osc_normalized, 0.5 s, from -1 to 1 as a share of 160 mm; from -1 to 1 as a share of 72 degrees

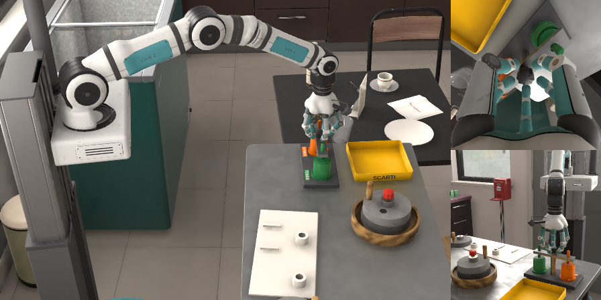R 754 155 141, 0 -1 -100, -96 29 0, 42, tips 0 -30 146, 28 -9 147, 17 23 146, -17 24 147, -28 -9 147. Base. Camera 282 -1619 1340, 8 82 -57, 99 -12 -4

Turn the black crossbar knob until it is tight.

[0.001, 0.003, 0.002, 0.001, -0.005, 0.199, 0.47, 0.000, 0.000, 0.000, 0.000, 0.000, 0.000, 0.000, 0.000, 0.000, 0.000, 0.000, 0.000, 0.000, 0.000, 0.000, 0.000, 0.000, 0.000]
